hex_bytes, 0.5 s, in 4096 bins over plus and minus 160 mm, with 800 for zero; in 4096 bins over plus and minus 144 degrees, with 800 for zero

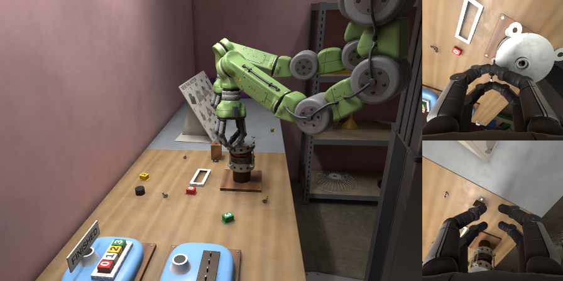R 45 390 1264, 0 100 0, 94 0 35, 19, tips 19 -17 146, 18 18 146, -18 18 147, -18 -18 147. L 49 405 966, -4 99 -12, 96 6 26, 0, tips 19 2 144, 18 -8 145, -18 -4 145, -18 4 145. Base. Camera 563, -1 37 93, 100 4 0

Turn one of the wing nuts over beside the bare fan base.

7FE8037FE800800800D8C8008008008008008008008008008008008007EC81082B800800800FEC800800800800800800800800800800800800800800800
